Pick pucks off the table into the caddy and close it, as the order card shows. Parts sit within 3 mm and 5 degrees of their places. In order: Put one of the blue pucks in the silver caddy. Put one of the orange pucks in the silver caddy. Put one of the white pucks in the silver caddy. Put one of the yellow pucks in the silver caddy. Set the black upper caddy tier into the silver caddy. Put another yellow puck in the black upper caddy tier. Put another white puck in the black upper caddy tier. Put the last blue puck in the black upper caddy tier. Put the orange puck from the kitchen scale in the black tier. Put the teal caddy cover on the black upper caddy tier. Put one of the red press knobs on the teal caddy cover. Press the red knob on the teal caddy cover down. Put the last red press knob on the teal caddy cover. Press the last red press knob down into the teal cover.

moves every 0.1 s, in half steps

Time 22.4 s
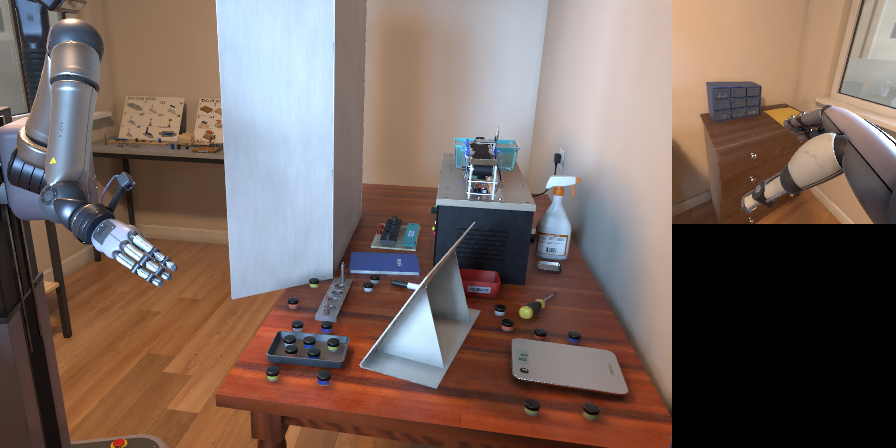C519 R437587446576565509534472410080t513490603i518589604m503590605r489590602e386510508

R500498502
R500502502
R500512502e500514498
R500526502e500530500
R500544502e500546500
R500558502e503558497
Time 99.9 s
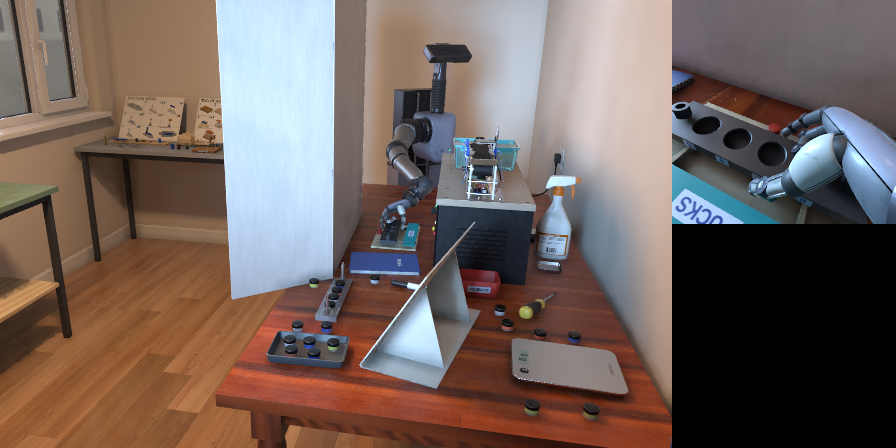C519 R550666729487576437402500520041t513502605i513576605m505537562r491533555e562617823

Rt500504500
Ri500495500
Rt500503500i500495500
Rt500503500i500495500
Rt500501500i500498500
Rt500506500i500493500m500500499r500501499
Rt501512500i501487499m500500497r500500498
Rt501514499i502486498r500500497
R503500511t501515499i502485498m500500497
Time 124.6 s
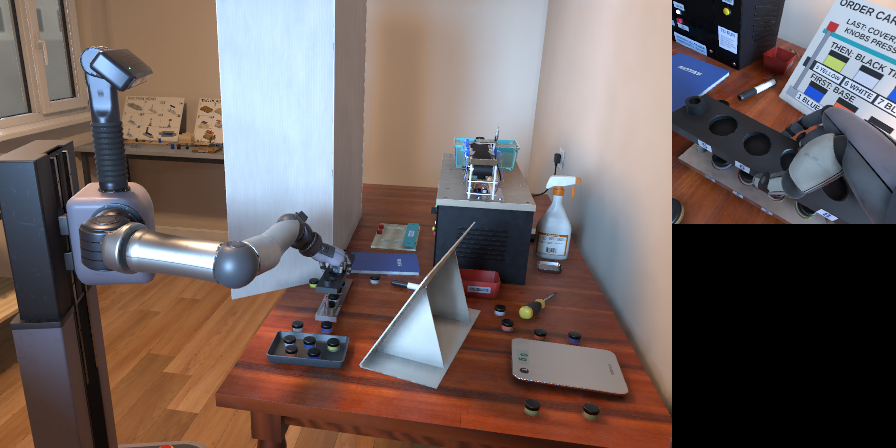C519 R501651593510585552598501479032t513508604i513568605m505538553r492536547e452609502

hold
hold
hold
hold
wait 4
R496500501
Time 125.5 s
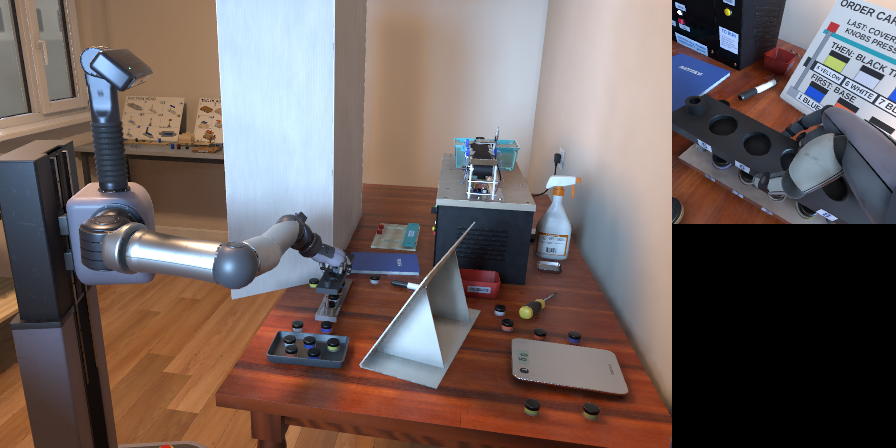C519 R501651592510585552598501480032t513508604i513568605m505538553r492536547e452610502

R494502501
R493506502499498498500
R496508501
R496512501
R498514501
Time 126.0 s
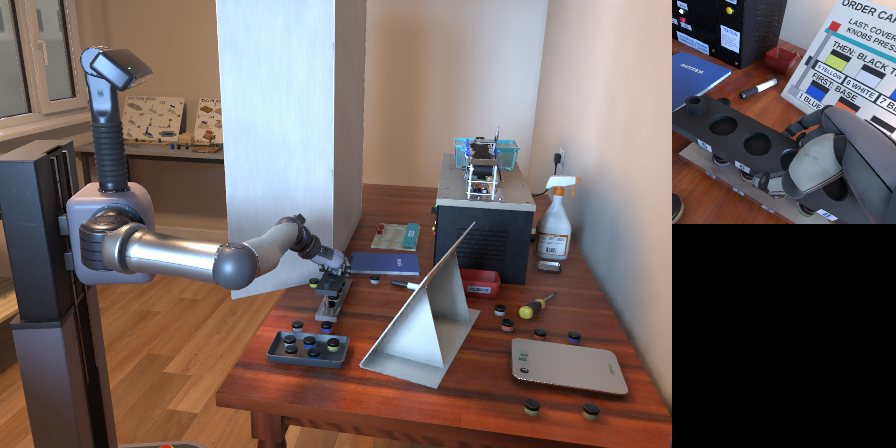C519 R501653593511585552598500480032t513508604i513568605m505538553r492536547e451610502

R498514501500500500500
R498514501
R498514501
R498514501
R498514501
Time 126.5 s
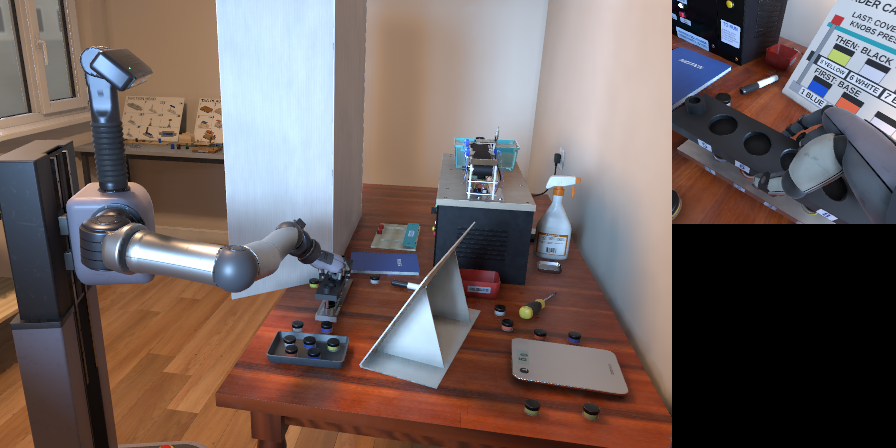C519 R501656593510585552598500480032t513508604i513568605m505538553r492536547e451612502

R498514501
R498514500
R498514500
R498514500
R498514500e500516502
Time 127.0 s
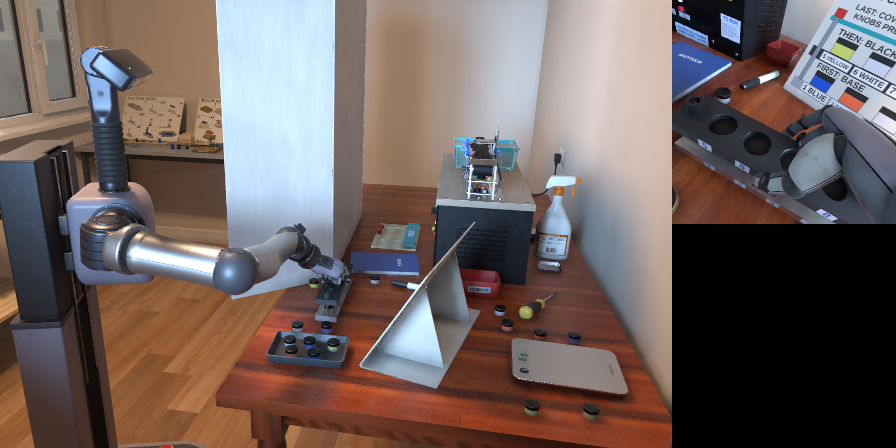C519 R501659593510585552598500480032t513508604i513568605m505538553r492536547e451613502

R498514500
R498514500
R498512500
R498512501
R498510501
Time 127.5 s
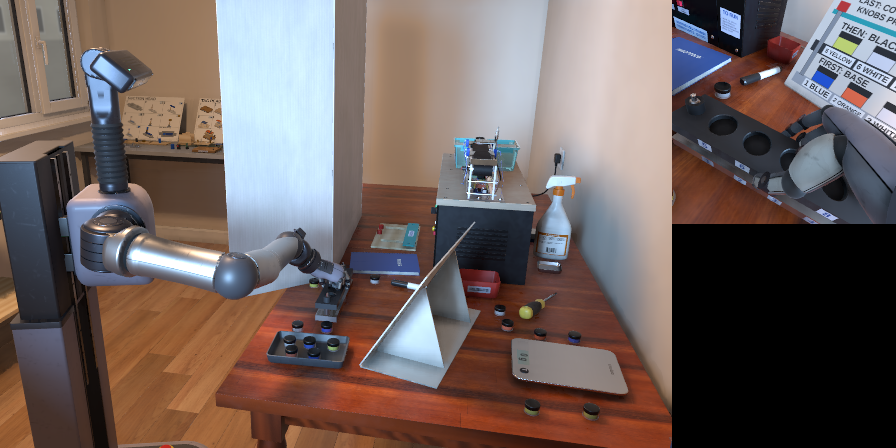C519 R501662593511585552598500480032t513508604i513568605m505538553r492536547e451616502

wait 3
Rt501517498i502484498
Rt500502500i500498500
Rt500499500i500501500
Rt500497500i500502500
Rt500497500i500503500
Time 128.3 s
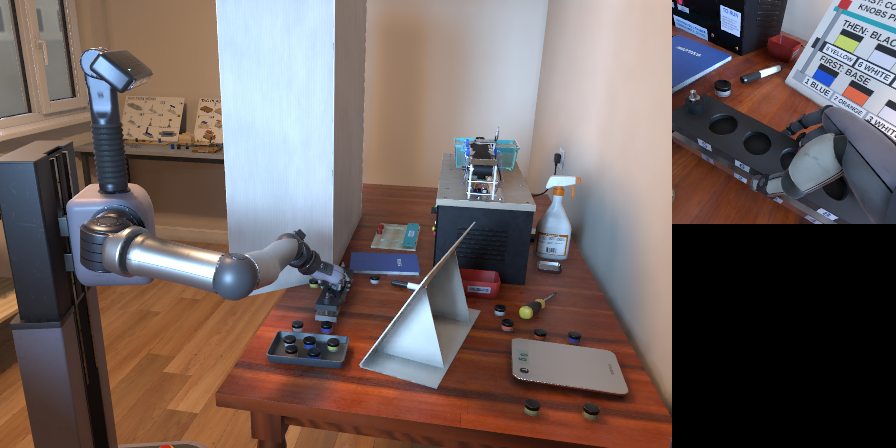C519 R501663593510585552598500480036t513506604i513571605m505538553r492536547e451616502

Rt500493500i500506500m500499502r500499502
Rt500495500i500506500m500500505r500499504
Rt500498500i500503500m500500505r500499504
R500490502500498500500m500500505r500499505
R500474502498492500500t500501500m500500504r500499504
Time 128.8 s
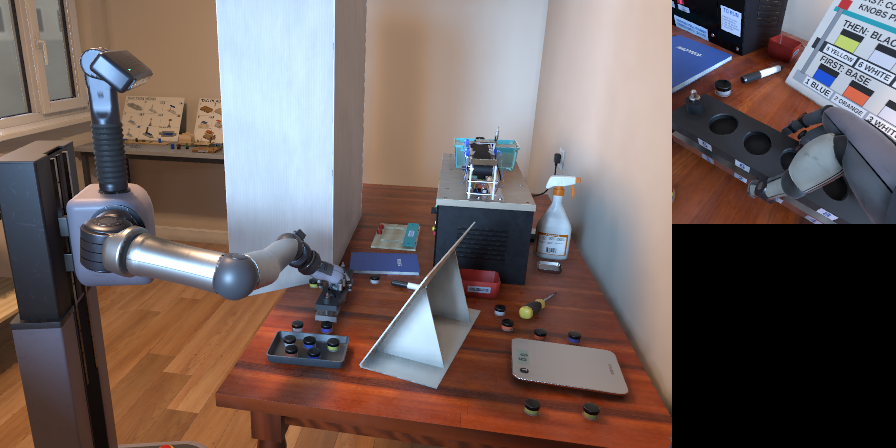C519 R501662593510585552598500481043t513501604i513577605m505537559r492535553e451616503

R499460506496482499500m500499504r500499503
R493456513494468499500
R489458520492458498500r500500501
R485466529491452496500
R483472535491448496500e504478509
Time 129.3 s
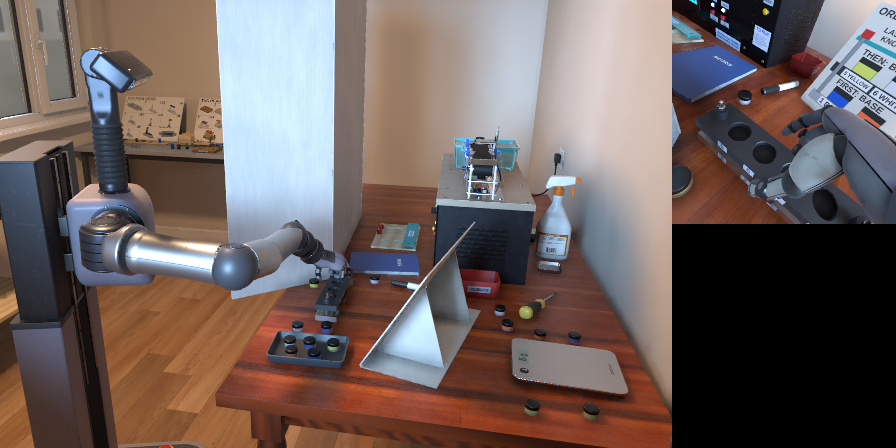C519 R499655595500587549600498503042t513502604i513577605m505536562r492534555e451610501

R480478538489448495500e506482518
R479482542491448496500
R479486542490448498500
R479490544490446498500
R477492544490446498500
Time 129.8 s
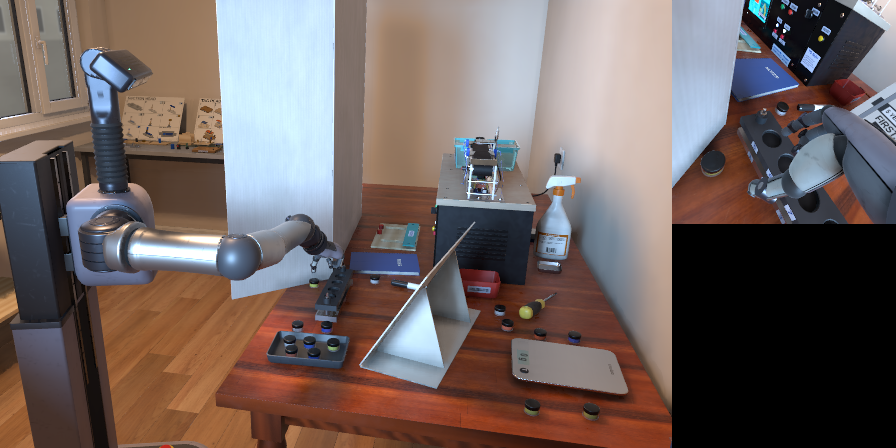C519 R495653603486591540592498538042t513502604i513577605m505536562r492534555e452607505

R477496544491446496500
R477498544491448496500
R477504544491448496500
R478512540489448495500
R482516533491454496500
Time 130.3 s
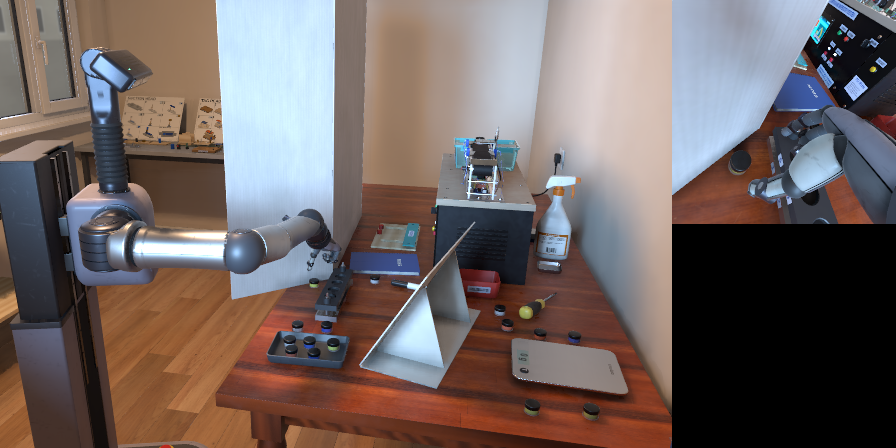C519 R490654611476593527574499567042t513502604i513577605m505536562r492534555e454607513

R487514519495468497500
R493506511
hold
R498500501
hold
hold
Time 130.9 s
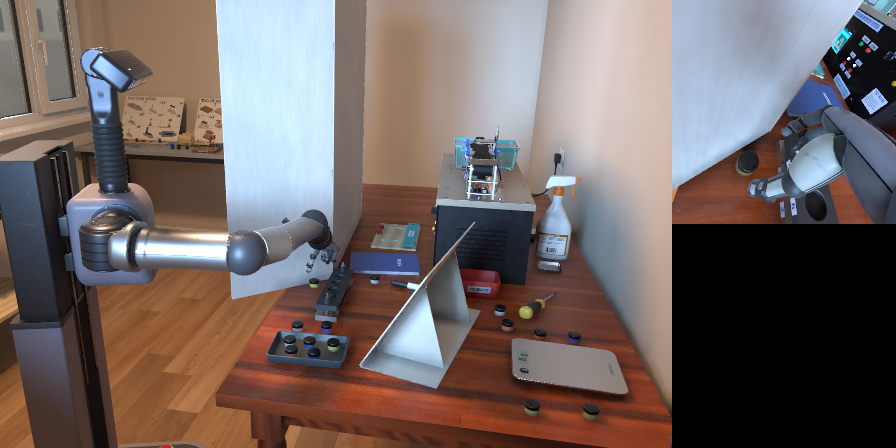C519 R489655612474594523566500575042t513502604i513577605m505536562r492534555e454609517

R495522505t500507500i500493500
R489542510t500512500i500488500
R484558515i500488500
R482560516498500500500t500501500i500498500
R484552515t500510499i501490499m500500499r500500499
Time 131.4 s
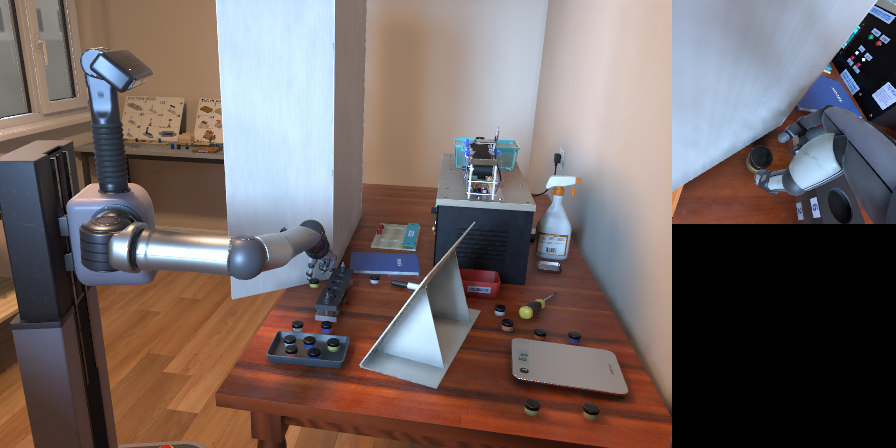C519 R487664614474594523566500575027t513511605i513566605m505536562r492534555e454612518

R487542511t500502500i500498500m500501500r500499500
R492526508500500500500t499503500
Rm500500501r500500501
hold
hold
R498500500
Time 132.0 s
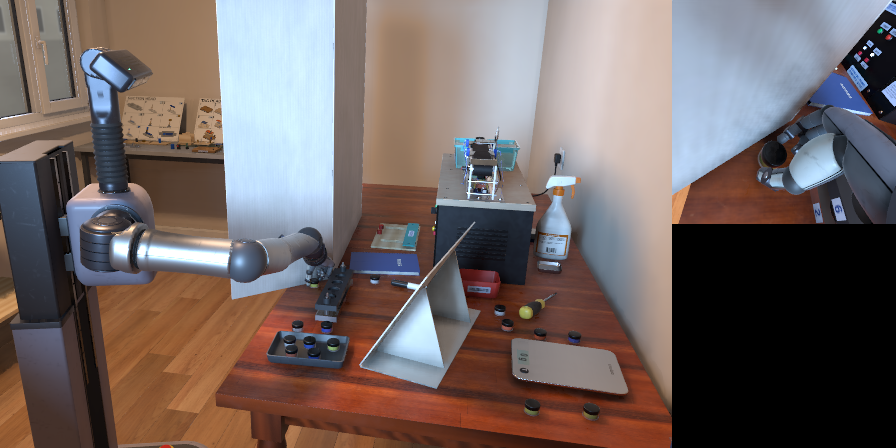C519 R486668615474594522566500575022t512515605i513563605m505536563r492534556e454614520

hold
Rt500505500i499496500
Ri499495500
Rt501505500i500495500
Rt500505500i500494500
Ri500494500
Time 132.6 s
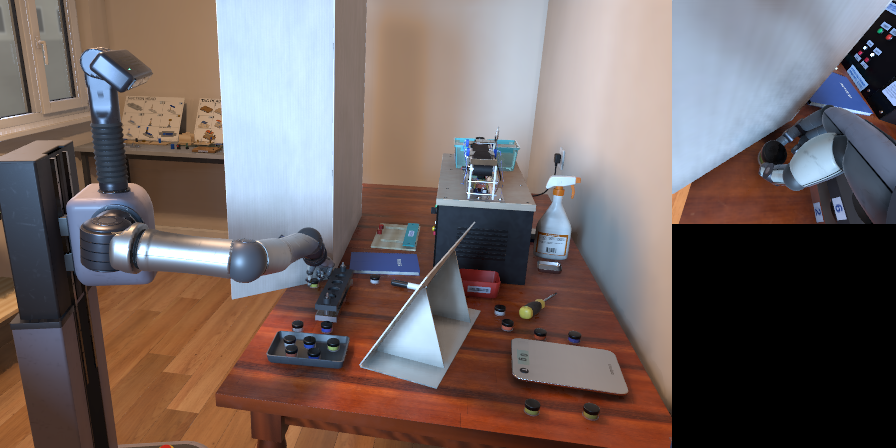C519 R486668615474594522566500575014t512520605i512558606m505536563r492534556e454614519

Rt500503499i500495499
Rt501508498i502491497m500500498r500500498
Rt501510497i502490497m500500497
R500494500t501512497i502490497r500500497
R507474496500506500500t500508499i500494499m500500497
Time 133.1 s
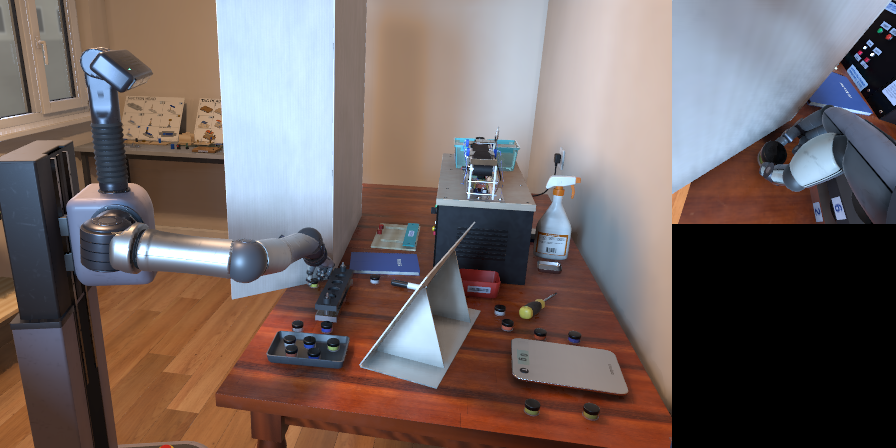C519 R486668615474594522566500575013t513521604i513556605m506536560r492534553e454614519

R515450489501512502500m500500497r500500498e501482486
R527434482503524503500r500500498
R535434476503534503500t501507498i501492498m500500497r500500498
R540442473504544501500
R536454472500548500500m500501498r500501498
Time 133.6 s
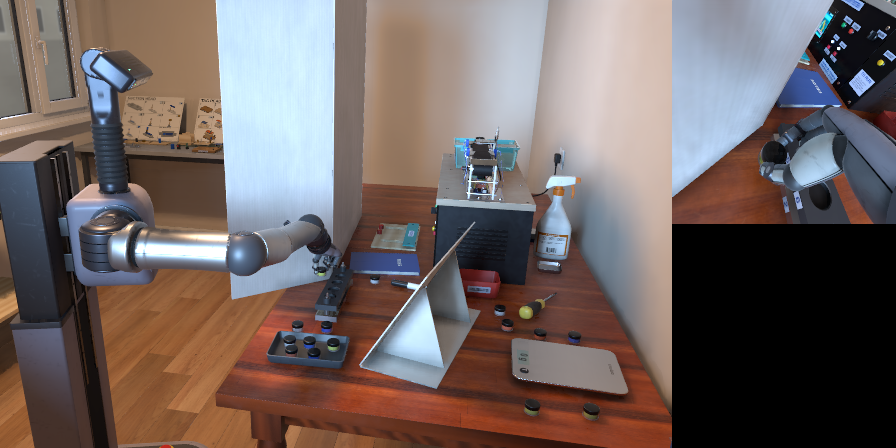C519 R492657611478593529579500561013t513521604i512557605m506537555r492534550e454609516

R533466473498550500500
R534474480497550497500
R538482487497550497500
R544488496499550498500
R543502502498540500500
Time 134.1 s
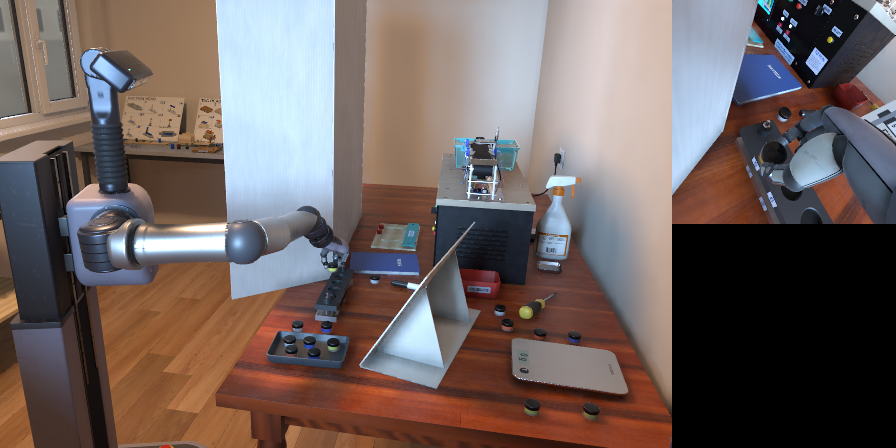C519 R500653608489594533595500532014t513521604i512557605m506537555r492535549e454603516

R536516505498530500500
R521518505500518500500
hold
hold
hold
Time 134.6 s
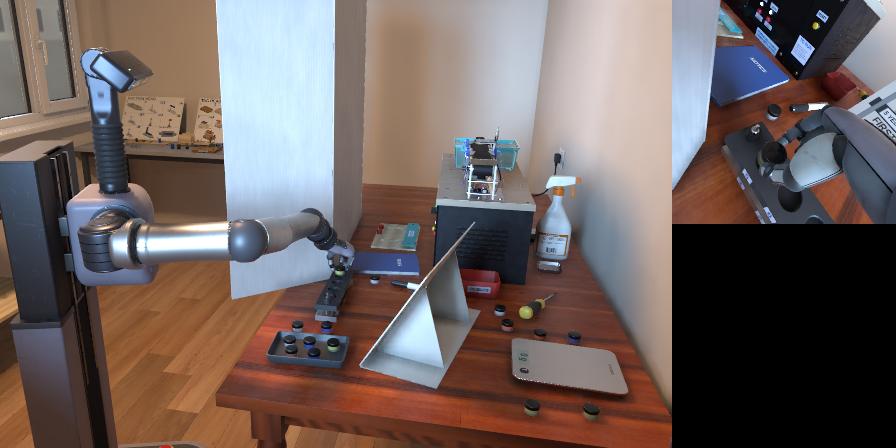C519 R504656609492594534598500521013t513521604i512557605m506537555r492535549e454604520

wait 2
R500502500
R500504500
R502508500
R500512500
R500514500
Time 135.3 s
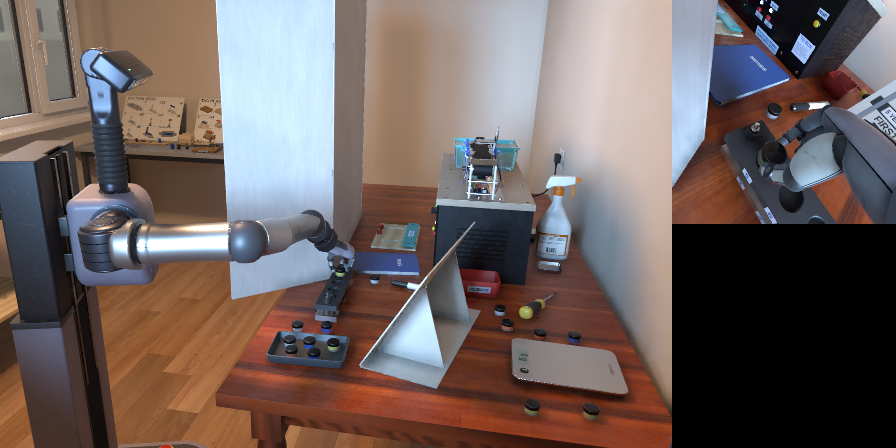C519 R504657609492594534598500522013t513521604i512557605m506537555r492535549e454604520

R498514500
R498512500
R498508501
hold
hold
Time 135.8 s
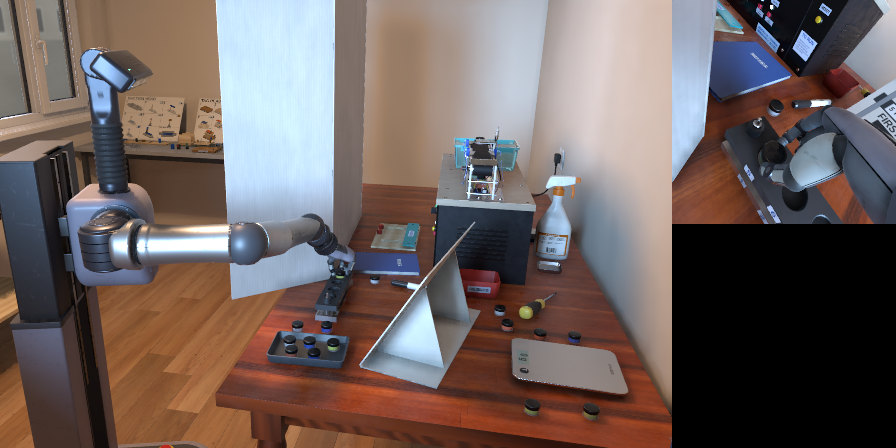C519 R504659609492594534598500521013t513521604i512557605m506537555r492535549e454605521

Rt500506499i501495499
Rt500502500i500498500
Rt500499500i500501500
Rt500498500i500502500
Rt500497500i500504500
Rt500496500i500505500
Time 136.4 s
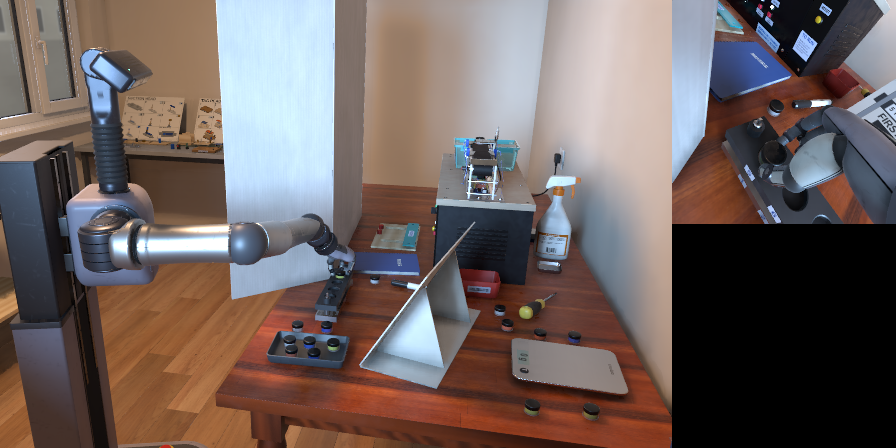C519 R504659609492594534598500522017t513519604i512559605m506537555r492535549e454605521

Rt500492500i500508500m500499503r500499503
Rt500492500i500508500m500500505r500499504
Rt499493500i500507500m500499506r500499505
R500502500i500505500
R498498500m500500503r500500502
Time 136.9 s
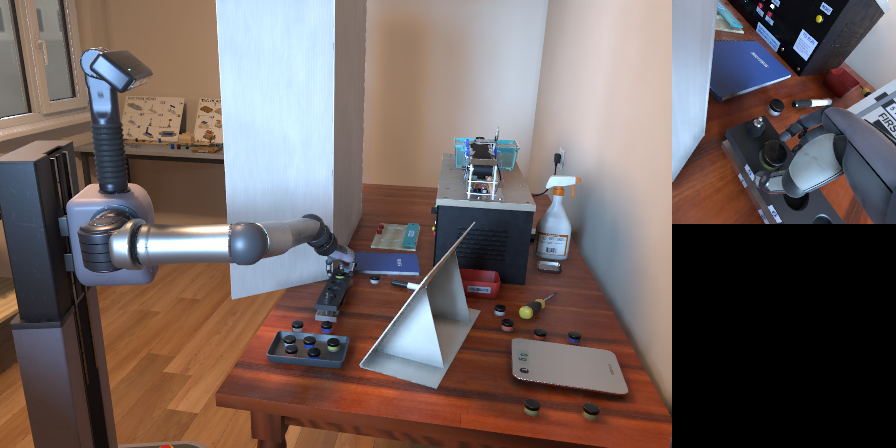C519 R504659609492594534598500522030t512510604i513568605m506536561r492533554e454605521

R496478493500502500500t500502500i500498500
R490456481500504500500t500506500i500496500e498482473
R477446451502508499500t501512499i501490499m500500498r500500499e495476437
R464448419502512499500t501516498i501486498m500500497r500500497
R453460391504514499500t500498500i500502500m500500501r500500501
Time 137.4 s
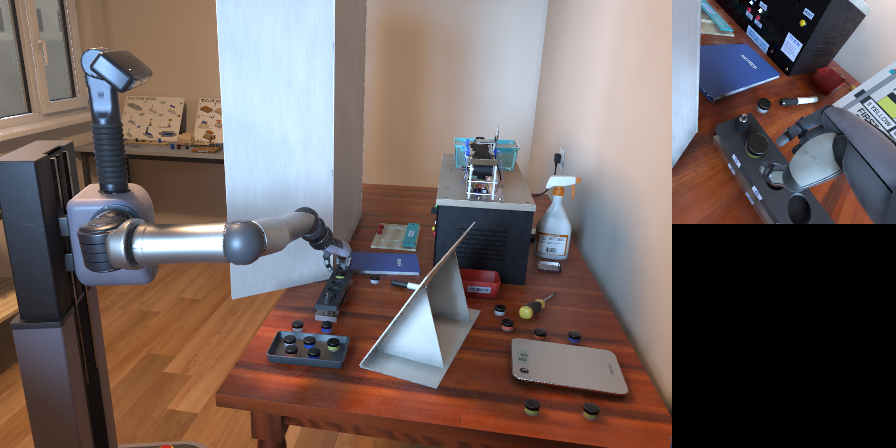C519 R501652601494594535599500517011t513523603i513557604m506537560r492534553e454602513

R447470380504516501500
R443478373504516501500
R441484372504516501500e450494370
R441488370504518501500e441498374
R441490370504518501500e431508378
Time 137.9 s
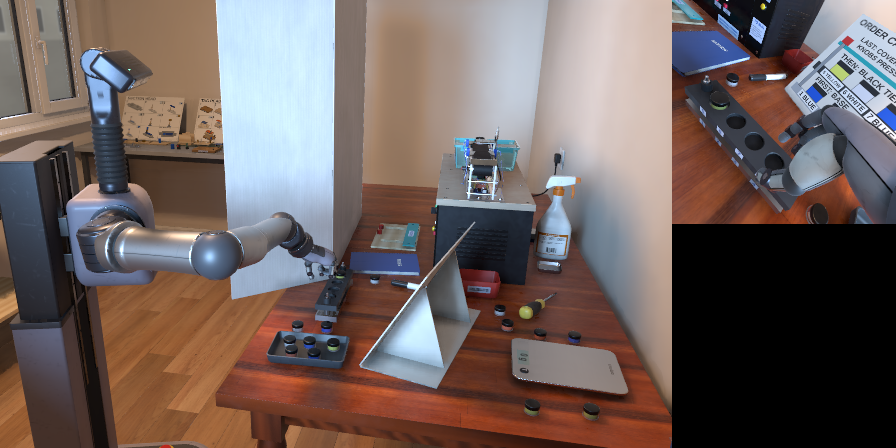C519 R491648577498592538600499506024t513514604i513566605m506537563r492534555e446599489

R441494370504518501500
R441498372504516501500
R441510374504516501500
R442522383504516501500
R453538408504514501500
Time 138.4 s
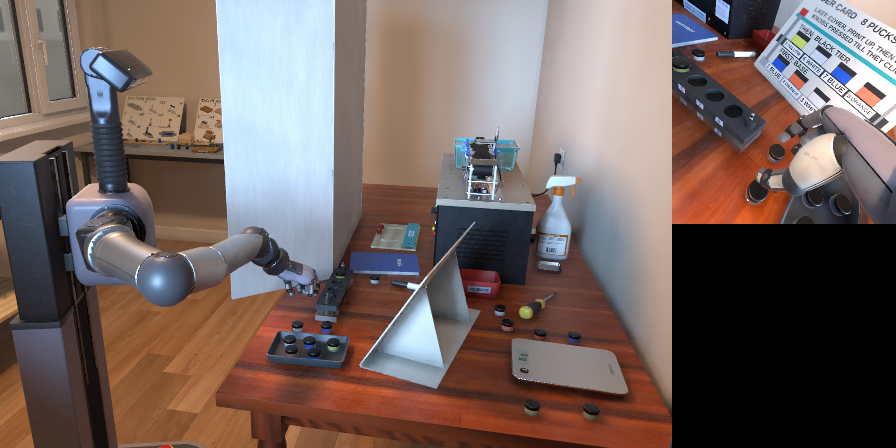C519 R480650552503591541600499495025t513514604i513566605m506537563r492534556e429601467

R466548438503512503500
R479540468
hold
hold
R498504500
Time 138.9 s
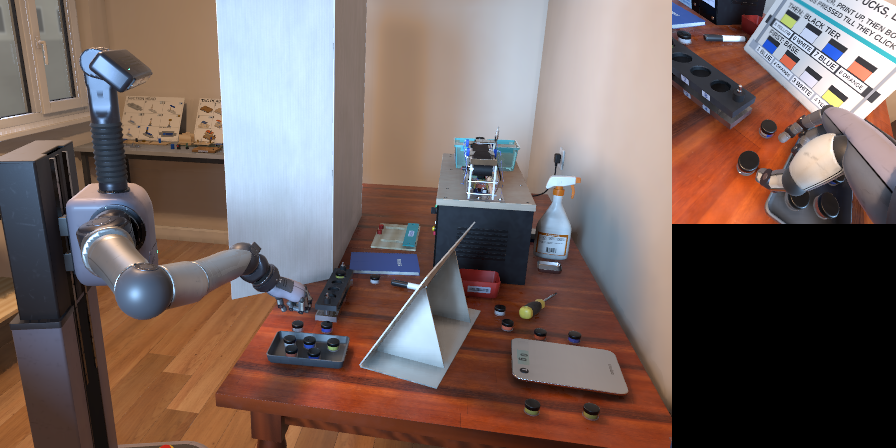C519 R477655546504591542600500491025t513514604i513566605m506537563r492534556e422604461

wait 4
R501498502
R501500502
hold
hold
hold
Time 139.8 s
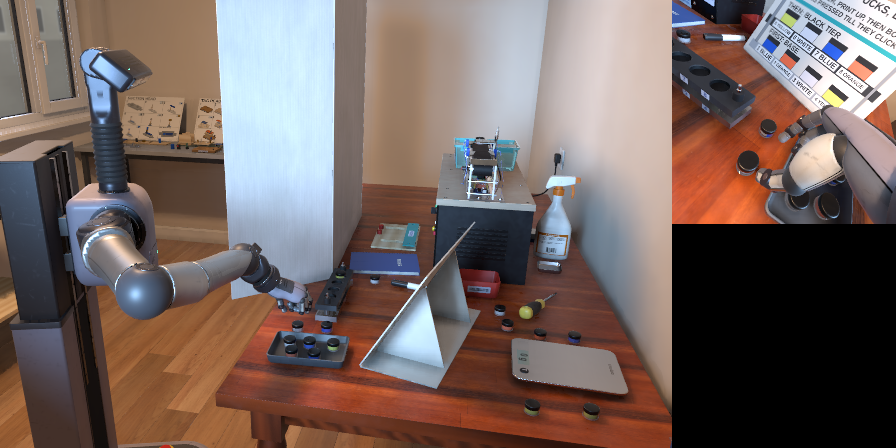C519 R477656546504591542600500491025t513514604i513566605m506537563r492534556e422605461

hold
R501520511
R503540521499502498500
R503554528
R503556530
R502550525e526528521
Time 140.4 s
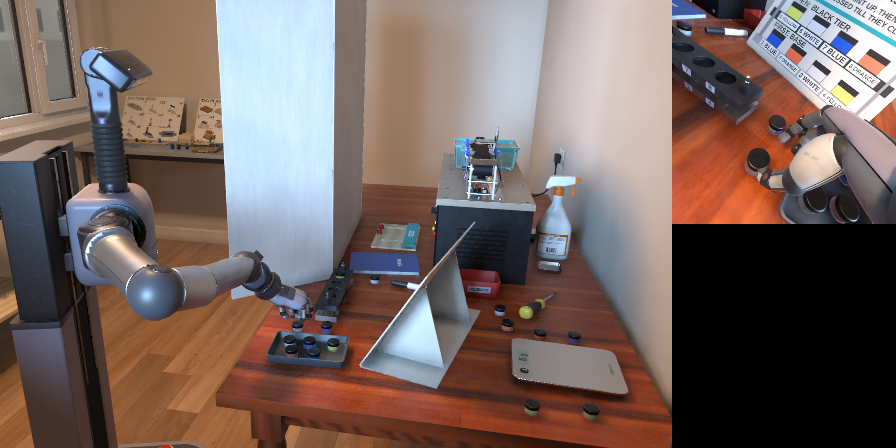C519 R478663549505591542599500490025t513514604i513566605m506537563r492534556e426607464

R499540520e519524515
R499526514
hold
hold
hold
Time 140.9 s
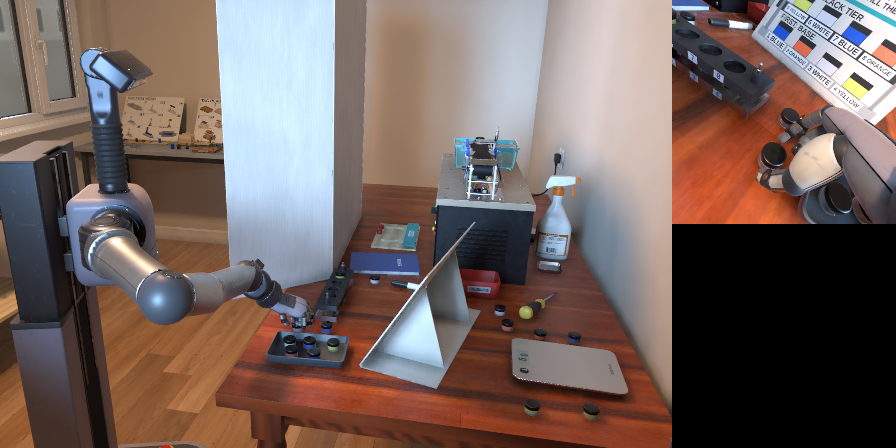C519 R478668552505591542599499490025t513514604i513566605m506537563r492534556e429610466

hold
Rt500504500i500496500
Rt500505500i500495500
Rt500505500
Rt500504500i500496500
Rt500504500i500496500
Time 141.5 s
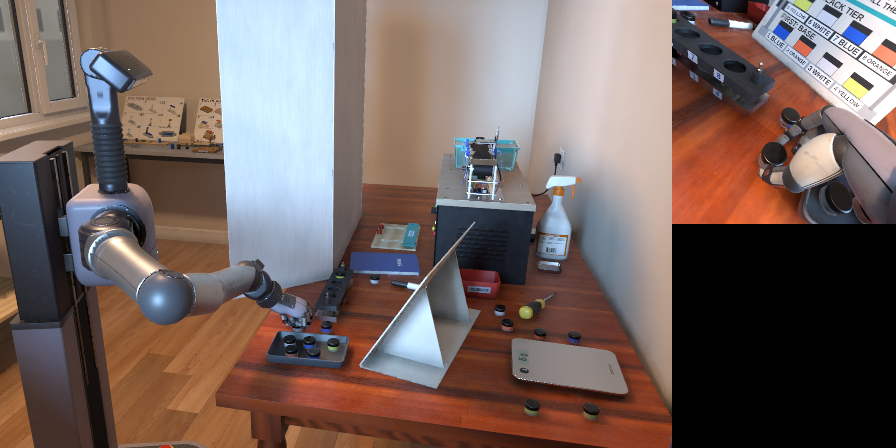C519 R478668552505591542599499490017t513519604i513560605m506537563r492534556e429610466

Ri500496500
Rt500501500i500501500
Rt500504499i500496499m500500499
Rt501509498i501490498m500500497r500500498
Rt501513497i502486497
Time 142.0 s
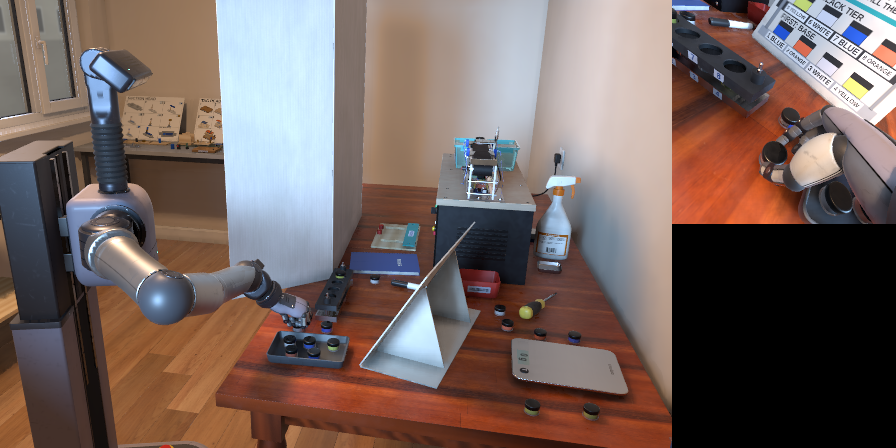C519 R478668552505591542599499490013t513521604i513558605m506537562r492534555e429610466

R500494502m500500497r500500497
R501470502t501514496i502487496m500500497
R502440507r500500498
R513408524m500500497r500500498
R523392547r500500498
